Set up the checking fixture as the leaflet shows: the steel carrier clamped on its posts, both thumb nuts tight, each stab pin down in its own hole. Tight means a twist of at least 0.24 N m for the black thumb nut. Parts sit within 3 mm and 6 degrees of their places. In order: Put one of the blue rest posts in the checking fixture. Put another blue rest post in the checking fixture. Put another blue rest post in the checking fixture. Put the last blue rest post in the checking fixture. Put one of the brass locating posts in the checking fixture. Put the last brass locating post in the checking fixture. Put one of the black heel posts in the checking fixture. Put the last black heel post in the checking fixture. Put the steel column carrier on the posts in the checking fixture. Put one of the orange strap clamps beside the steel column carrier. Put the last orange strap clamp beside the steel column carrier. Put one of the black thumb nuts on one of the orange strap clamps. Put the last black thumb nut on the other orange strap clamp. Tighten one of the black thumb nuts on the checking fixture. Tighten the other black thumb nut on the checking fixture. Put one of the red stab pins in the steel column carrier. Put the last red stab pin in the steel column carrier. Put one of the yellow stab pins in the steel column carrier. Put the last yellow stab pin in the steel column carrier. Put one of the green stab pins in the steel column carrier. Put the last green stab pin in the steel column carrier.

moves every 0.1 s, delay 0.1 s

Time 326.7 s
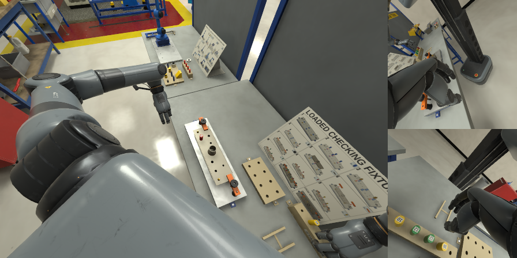C556 R608644233499600501408500461033t517522624i526571625m506571624r487540567e614543178 L458646365500600500456500590042t517483624i526424625m506424624r487460566e407563322

R544502452499482499500
R539505457499488500500
R532509465500494500500
R521513477500497499500
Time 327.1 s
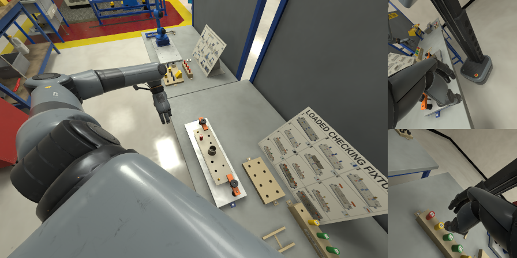C556 R626645213499600500421499439033t517522624i526571625m506571624r487540567e612538175 L458646365500600500456500590042t517483624i526424625m506424624r487460566e407563322

R511514488
R504509496
hold
hold
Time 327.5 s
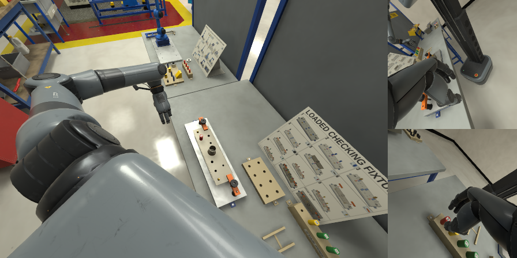C556 R632650206499600500423500437033t517522624i526571625m506571624r487540567e612541175 L458646365500600500456500590042t517483624i526424625m506424624r487460566e407563322

hold
R498505501t500503500i500498500m500498500
R496512503i500497500m500499500
R496518502t501509498i500494498m500496499r500500498
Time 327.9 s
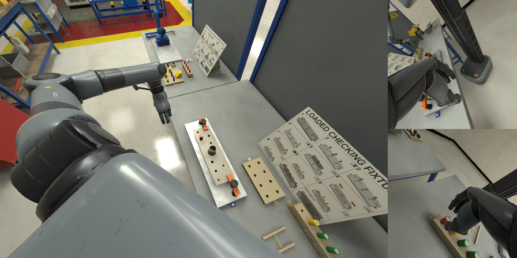C556 R632651207500600500423500437032t517523624i526570625m506571624r487540567e612541175 L458646365500600500456500590042t517483624i526424625m506424624r487460566e407563322

R498519501t500501500i500499500m500499500r500499500e504511507
R499516501i500501500r500500501e503510505
R500511501m500500501r500500501e502509503
R500507499
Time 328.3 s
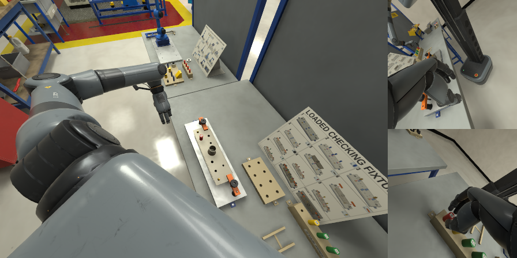C556 R631658208500600500423500437025t517526623i525568625m506569624r487540566e613546177 L458646365500600500456500590042t517483624i526424625m506424624r487460566e407563322

R500502500
hold
hold
Rt500503500i500497500m500497500
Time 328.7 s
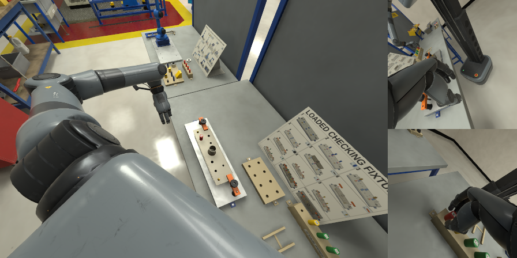C556 R631660208500600500423500437027t517525624i525568625m506568625r487540567e614548177 L458646365500600500456500590042t517483624i526424625m506424624r487460566e407563322

Rt500505500i500495500m500494500
Rt500505500
Rt500505500i500495500m500494500
Rt500504500i500495500m500494500
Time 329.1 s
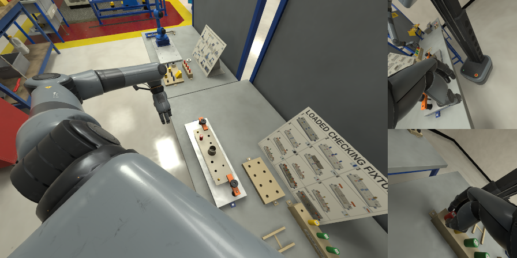C556 R631660208500600500423500437017t517530624i525564625m506563625r487540567e614548177 L458646365500600500456500590042t517483624i526424625m506424624r487460566e407563322

Rt500504500i500495500
Rt500503499i500499499m500498499
Rt501510497i500497498m500496497r500500498
Rt502516494i500494497m500493496r500500497
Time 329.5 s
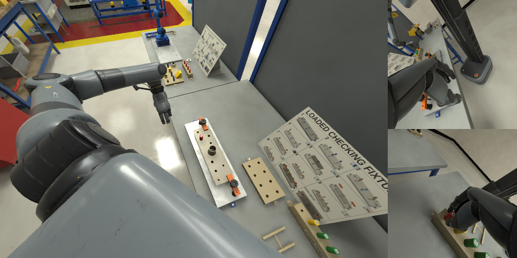C556 R631660207500600500423500437013t517531624i525561625m506560625r487540567e614548177 L458646365500600500456500590042t517483624i526424625m506424624r487460566e407563322

Rt502517494i499492497m500492496r500500497
R500498500i499492498r500500497
R500491500t501515495r500500497
R500482500r500500497
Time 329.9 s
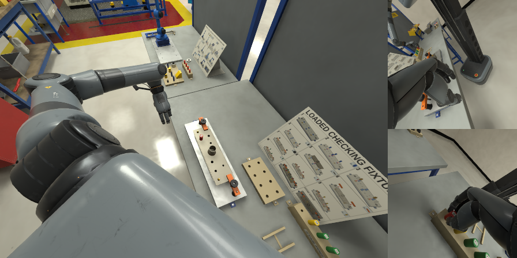C556 R631659207500600500423500437010t517534623i525561624m506560624r487540563e614547177 L458646365500600500456500590042t517483624i526424625m506424624r487460566e407563322

R500475500r500500497
R500471500
R499467501r500501497
R497463504
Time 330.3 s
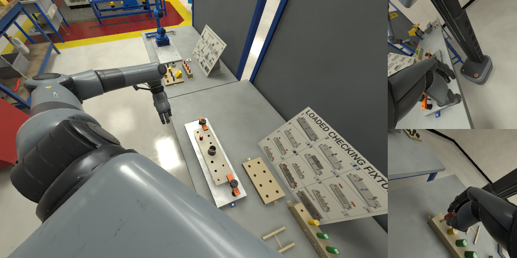C556 R631648208500600500423500437010t517534623i525561624m506560624r487540559e612540175 L458646365500600500456500590042t517483624i526424625m506424624r487460566e407563322

R488458513499501500500
R478457523499503500500r500501499
R467468534500504500500
R459482542500504501500
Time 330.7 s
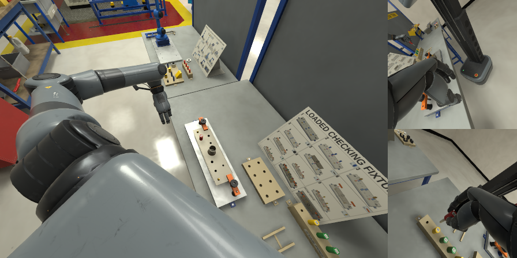C556 R624631215501600500421501439010t517534623i525561624m506560624r487542557e609529173 L458646365500600500456500590042t517483624i526424625m506424624r487460566e407563322

R456493546500505501500
R455499547500505501500
R455502548500505501500
R455501548501505500500
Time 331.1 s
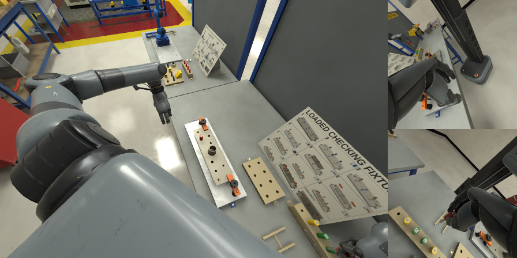C556 R605628234500600499417500444010t517534623i525561624m506560624r487542557e612534176 L458646365500600500456500590042t517483624i526424625m506424624r487460566e407563322

R454501547501505500500e514532528
R454501547501505500500e512532532
R454501548501505501500e510534536
R454500547500505501500e507534541
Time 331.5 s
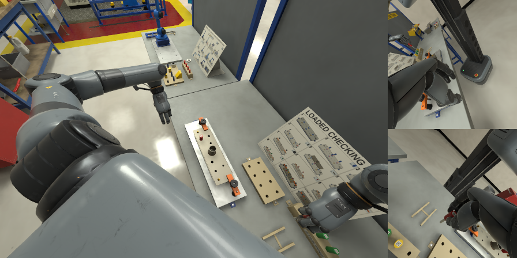C556 R586628254501600499413500450010t517534623i525561624m506560624r487542557e618548188 L458646365500600500456500590042t517483624i526424625m506424624r487460566e407563322

R454500547500505500500
R454501547501505500500
R454501547501505500500
R455500547501505500500
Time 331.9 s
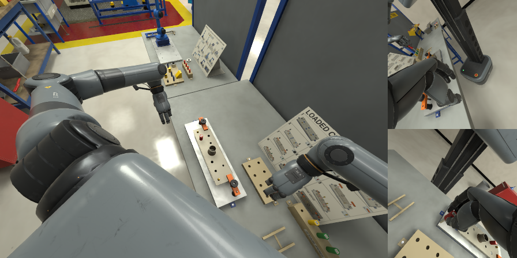C556 R566628275501600499410500457010t517534623i525561624m506560624r487542557e619562207 L458646365500600500456500590042t517483624i526424625m506424624r487460566e407563322

R455500547501505500500e486519553
R455502547501505500500e482516552
R456509546501505501500e477517549
R459517542501504501500e474517544
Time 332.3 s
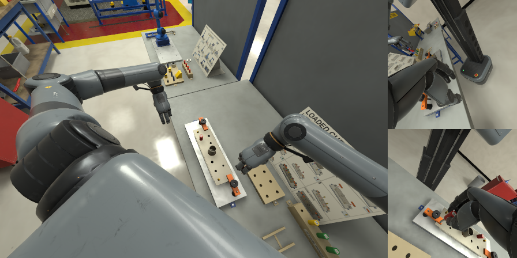C556 R547629295501600499407500463010t517534623i525561624m506560624r487542557e614572230 L458646365500600500456500590042t517483624i526424625m506424624r487460566e407563322

R469527532
R480533520502501500500
R491530509502501500500
R498521503
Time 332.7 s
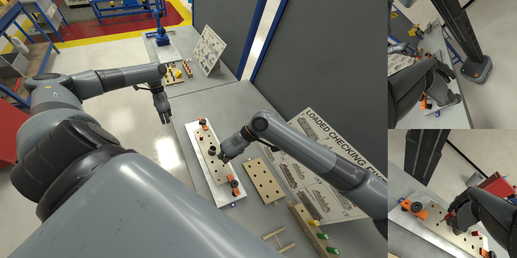C556 R535640307500600499406500466010t517534623i525561624m506560624r487542557e604579244 L458646365500600500456500590042t517483624i526424625m506424624r487460566e407563322

R501511500
hold
hold
R500501500
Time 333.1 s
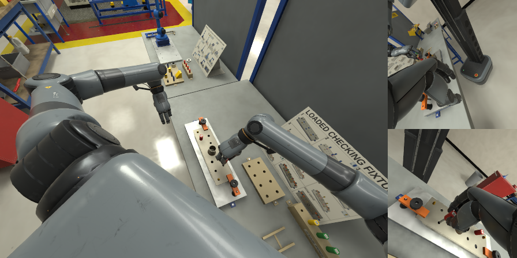C556 R535644308500600500406500466010t517534623i525561624m506560624r487542557e601581245 L458646365500600500456500590042t517483624i526424625m506424624r487460566e407563322

hold
R500502500
R500504500
R499506500
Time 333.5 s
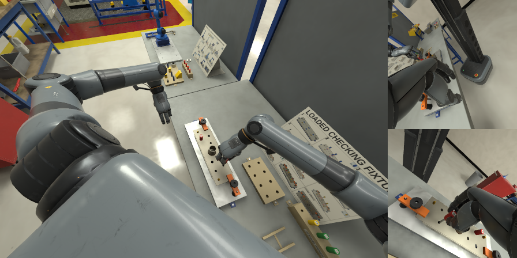C556 R535645308500600500406500466010t517534623i525561624m506560624r487542557e601581245 L458646365500600500456500590042t517483624i526424625m506424624r487460566e407563322

R499506500
R500505500
R500505500
R500505499
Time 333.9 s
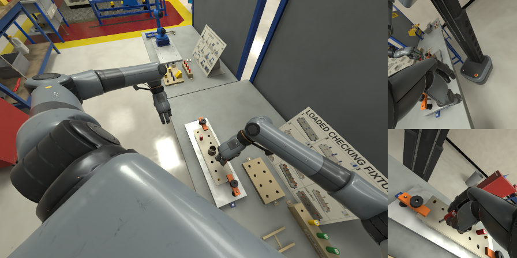C556 R535648308500600500406500466010t517534623i525561624m506560624r487542557e601582245 L458646365500600500456500590042t517483624i526424625m506424624r487460566e407563322

R500506499
R501506500
R500506500
R500505500
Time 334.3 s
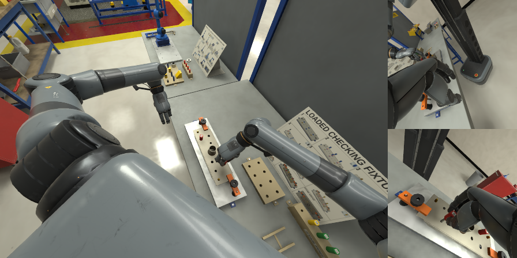C556 R535650308500600500406500466010t517534623i525561624m506560624r487542557e600583245 L458646365500600500456500590042t517483624i526424625m506424624r487460566e407563322

R500505500
R500505500
R500506499
R500506499
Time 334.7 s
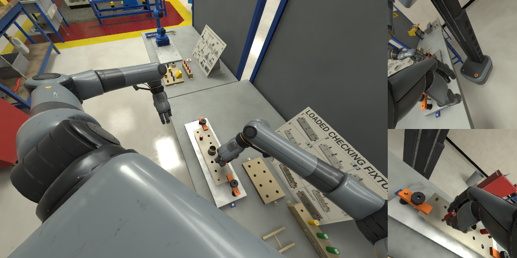C556 R535653308500600500406500466010t517534623i525561624m506560624r487542557e599584245 L458646365500600500456500590042t517483624i526424625m506424624r487460566e407563322

R500506500
R500505500
R500505500
R500505500
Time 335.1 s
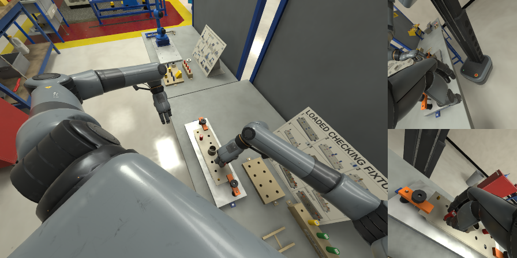C556 R535655308500600500406500466010t517534623i525561624m506560624r487542557e599585245 L458646365500600500456500590042t517483624i526424625m506424624r487460566e407563322

R500506500
R500506499
R499506499
R499506500
